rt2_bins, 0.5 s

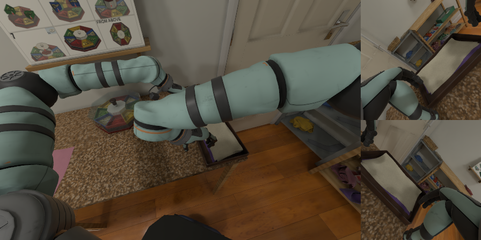R 391 70 918, 0 0 -100, 55 -84 0, 60, tips 12 3 105, 18 76 105, 4 75 105. L 556 177 917, 0 0 -100, -54 84 0, 60, tips 13 -3 104, 18 -76 106, 3 -76 105. Base. Head 20 36. Camera 202 31 1266, 60 28 -75, 33 -94 -8

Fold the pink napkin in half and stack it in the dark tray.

0 128 128 128 128 128 128 65 128 128 128 128 128 128 128 128 128 129 128 128 128 128 128 65 128 128 128 128 128 128 128 128 128 78 203 128 128 128
